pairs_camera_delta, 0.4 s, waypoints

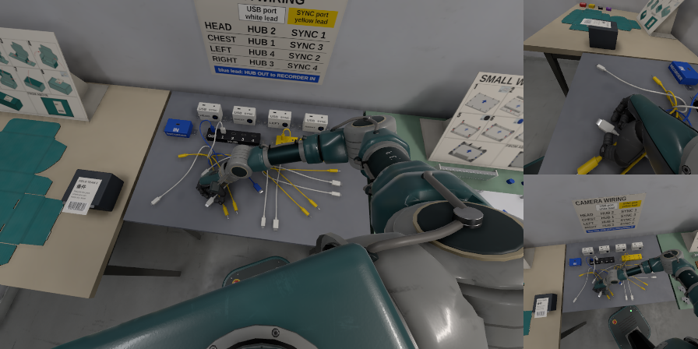R -168 87 773, -8 77 63, -88 -35 32, 12, tips 18 28 107, 17 65 108, 7 44 74, -10 41 66, -22 39 60. Base. Head -18 65. Camera 741, 0 -41 -91

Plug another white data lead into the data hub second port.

position x=-2 y=-1 z=+4 rotation rx=+3.9 ry=-6.2 rz=+2.7 grip=+1 thumb thumb_x=+0 thumb_y=-1 thumb_z=+0 index index_x=+0 index_y=+0 index_z=-1 middle middle_x=+0 middle_y=+0 middle_z=+0 ring ring_x=+0 ring_y=+0 ring_z=+0 little little_x=+0 little_y=+0 little_z=-1 | base forward=+0 left=+0 turn_left=+0.0
